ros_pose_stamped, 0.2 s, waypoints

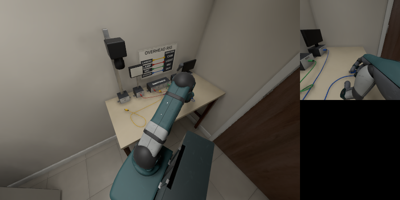R 48 -690 943, 47 -50 -73, -72 -70 2, 20, tips 16 22 106, 17 72 108, 7 44 74. Base. Head -59 47. Camera -19 104 1629, 36 -59 -73, -86 -52 0
pose: {position: {x: 0.0484, y: -0.6895, z: 0.9434}, orientation: {x: 0.858, y: -0.357, z: 0.336, w: 0.153}}
gripper: {position: 0.0202}
thumb: {thumb_x: 0.0165, thumb_y: 0.0223, thumb_z: 0.1060}
index: {index_x: 0.0169, index_y: 0.0716, index_z: 0.1076}
middle: {middle_x: 0.0066, middle_y: 0.0435, middle_z: 0.0742}
base: {forward: 0.0000, left: 0.0000, turn_left: 0.000}
head: {pan: -1.027, tilt: 0.814}

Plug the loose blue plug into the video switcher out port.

pose: {position: {x: -0.0053, y: -0.6990, z: 0.9314}, orientation: {x: 0.839, y: -0.396, z: 0.337, w: 0.164}}
thumb: {thumb_x: 0.0164, thumb_y: 0.0222, thumb_z: 0.1060}
index: {index_x: 0.0161, index_y: 0.0713, index_z: 0.1076}
middle: {middle_x: 0.0066, middle_y: 0.0436, middle_z: 0.0736}
